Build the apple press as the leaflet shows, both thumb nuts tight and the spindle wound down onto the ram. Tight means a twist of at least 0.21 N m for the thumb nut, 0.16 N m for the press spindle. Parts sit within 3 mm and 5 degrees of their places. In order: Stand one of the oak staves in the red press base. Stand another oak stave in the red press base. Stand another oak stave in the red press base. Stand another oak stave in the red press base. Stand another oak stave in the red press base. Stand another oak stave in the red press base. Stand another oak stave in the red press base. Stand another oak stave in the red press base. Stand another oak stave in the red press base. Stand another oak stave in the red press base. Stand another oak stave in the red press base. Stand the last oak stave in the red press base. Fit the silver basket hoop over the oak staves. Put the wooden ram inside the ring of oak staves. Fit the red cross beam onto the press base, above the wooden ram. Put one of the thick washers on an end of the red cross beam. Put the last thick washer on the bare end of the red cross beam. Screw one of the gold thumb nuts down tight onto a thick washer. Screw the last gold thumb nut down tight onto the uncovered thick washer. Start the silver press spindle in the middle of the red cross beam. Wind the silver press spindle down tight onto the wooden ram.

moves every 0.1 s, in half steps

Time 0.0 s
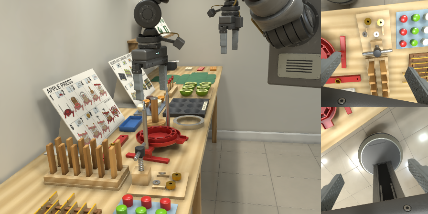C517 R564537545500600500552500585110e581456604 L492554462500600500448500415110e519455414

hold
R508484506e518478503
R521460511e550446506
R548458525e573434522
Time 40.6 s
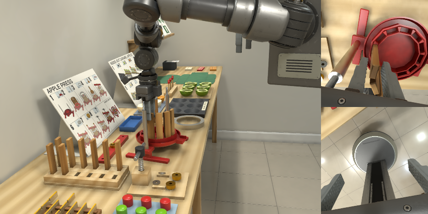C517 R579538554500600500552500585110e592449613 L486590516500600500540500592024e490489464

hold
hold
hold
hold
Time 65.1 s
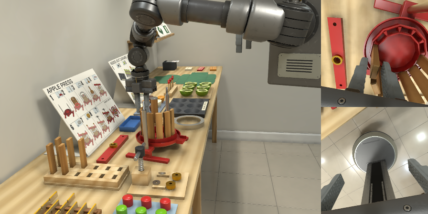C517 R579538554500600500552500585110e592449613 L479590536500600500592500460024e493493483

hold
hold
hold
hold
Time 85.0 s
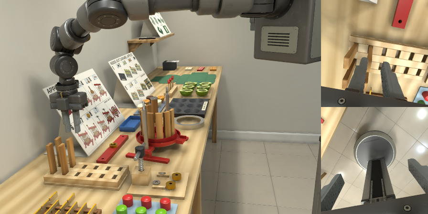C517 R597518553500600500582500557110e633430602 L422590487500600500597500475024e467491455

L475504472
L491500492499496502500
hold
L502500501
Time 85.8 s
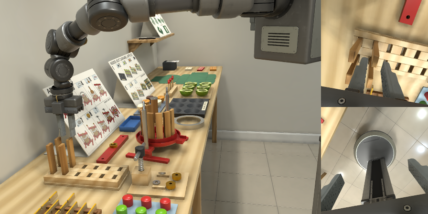C517 R597518553500600500582500557110e633430602 L420593484500600500598500478024e467493455

L502544501
L500538500
L500524500
hold
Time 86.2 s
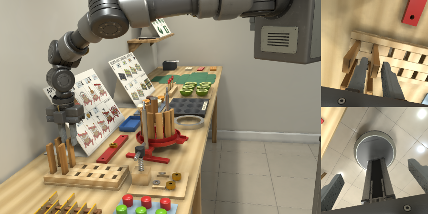C517 R597518553500600500582500557110e633430602 L420599485500600500598500478024e467497458

hold
L501498498500500500476
hold
hold
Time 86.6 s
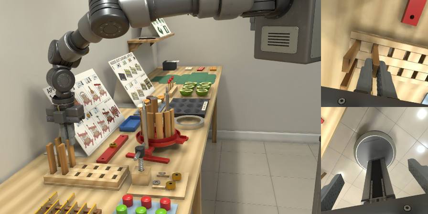C517 R597518553500600500582500557110e633430602 L421599485500600500598500478009e467498458

hold
hold
hold
L500470500
L502438501
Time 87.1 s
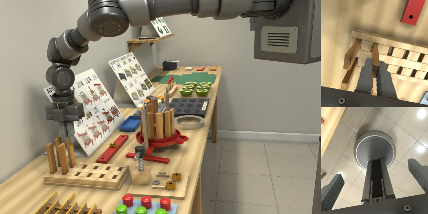C517 R597518553500600500582500557110e633430602 L420595485500600500598500478009e467496457

L503408503500498500500
L511396505
L527396518501492498500
L546404530501486498500
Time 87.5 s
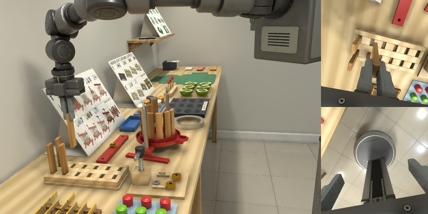C517 R597518553500600500582500557110e633430602 L423577486500600501598501481009e468486450

L564422543498482499500
L578440551498478499500
L587460557499474497500e503474497
L591472561501472498500e502470512
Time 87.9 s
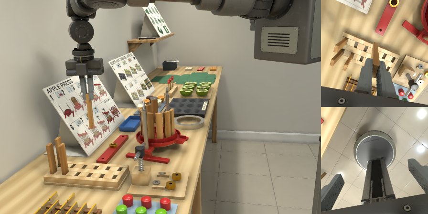C517 R597518553500600500582500557110e633430602 L438564496499600500600501496009e469481446

L595480562501472498500e500476522
L597484563501472498500e498478530
L598488561501472498500e499474539
L599488564501472498500
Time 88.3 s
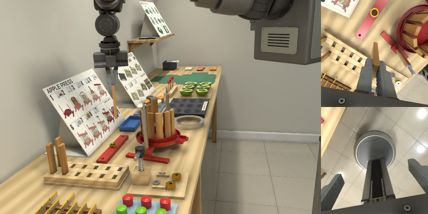C517 R597519553500600500582500557110e633430602 L459560510499600500598501518009e469476451

L597486563499472497500
L599486564499472497500
L597488563501472498500e505464574
L598490561501472498500e509460580
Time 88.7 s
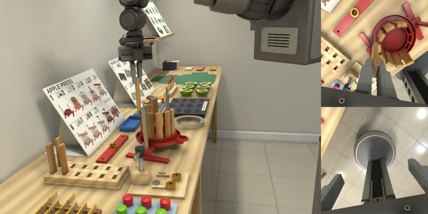C517 R597518553500600500582500557110e633430602 L479558522500600500593500537009e469471464

L598494561501472498500e511470585
L596504561500472500500e513488592
L587528557500476500500e514506595
L575554549501478498500e514526591
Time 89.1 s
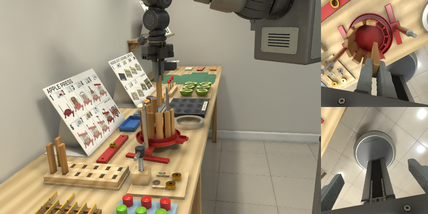C517 R598518553500600500582500557110e633430602 L498561534499600500584501554009e472467483

L556582537501484498500e507552575
L535594524501490498500e502572555
L519590510
L507572503502498501500
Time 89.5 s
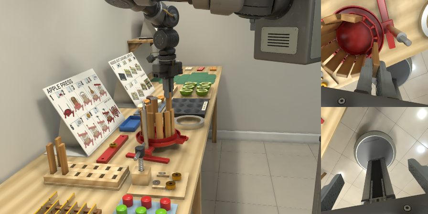C517 R597518553500600500582500557110e633430602 L504579539500600499580500559009e473479496

L503542499502498501500
hold
hold
L500498500
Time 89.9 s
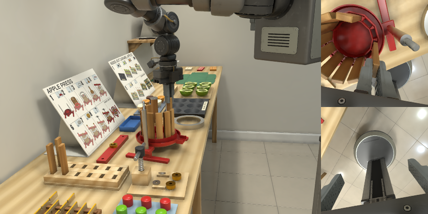C517 R598518553500600500582500557110e633430602 L505582539500600500580500560009e473483496

hold
L498506499
L498518499
L499526497
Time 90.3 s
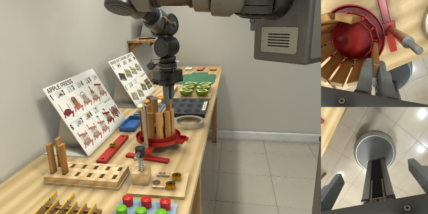C517 R597518553500600500582500557110e633430602 L504584539500600500580500560009e472485496

L501526498500502500500
L500524500
L500524500
L500518500
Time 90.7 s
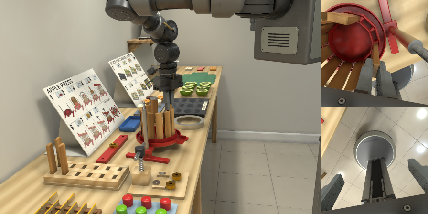C517 R597518553500600500582500557110e633430602 L504590539500600500581500559009e473489497

L500508500
hold
hold
L500502500500500500515
hold
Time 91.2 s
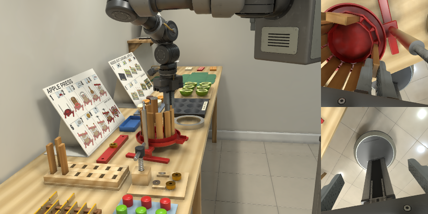C517 R598518553500600500582500557110e633430602 L504590539500600500581500559009e473489497

hold
hold
hold
hold
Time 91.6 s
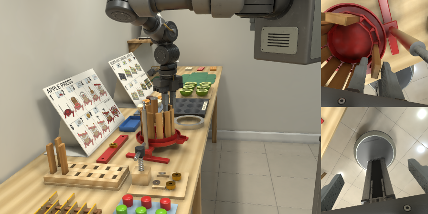C517 R597518553500600500582500557110e633430602 L504591539500600500581500559024e473489497

hold
hold
L500470500
L497438497
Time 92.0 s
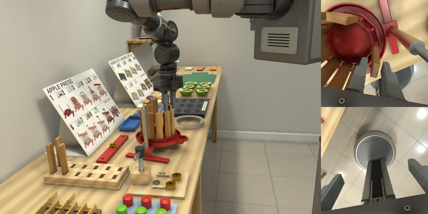C517 R597518553500600500582500557110e633430602 L504589539500600500581500559024e472488497

L485418489500504500500
L472418475500508500500e491440450
L445442457500516500500e486456426
L424474439498522499500e484482410
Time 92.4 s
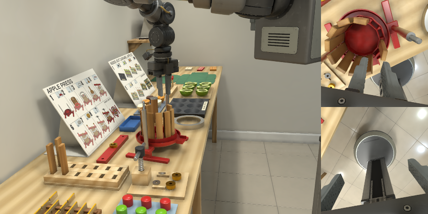C517 R598518553500600500582500557110e633430602 L498573534500600501584500554024e470477487

L410496431498524499500e482502399
L408500430500526500500e489504399
L410500431500526500500
L412500430499526502500
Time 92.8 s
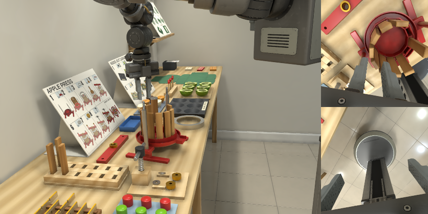C517 R597519553500600500582500557110e634430602 L480573520501600500592499538024e468478466

L414498433499524502500
L412500432500526500500
L410500431500526500500
L410500431499526502500e508506447
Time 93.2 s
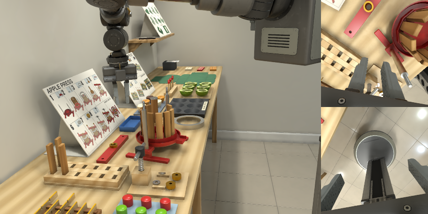C517 R597518553500600500582500557110e634430602 L461572506501600500598499521024e468481450

L412502432499526502500e507504457
L413504434499526502500e507502464
L414508433499524502500
L411510434499524502500
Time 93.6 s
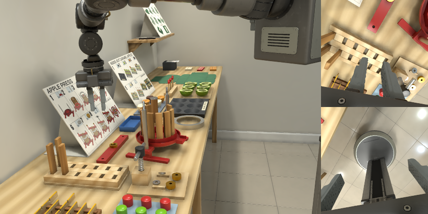C517 R597519553500600500582500557110e633430602 L445573493501600500600499505024e470482442

L412518432499526502500
L413526434499526502500e497522503
L417540439499524502500e493534517
L428554445500520500500e491544531
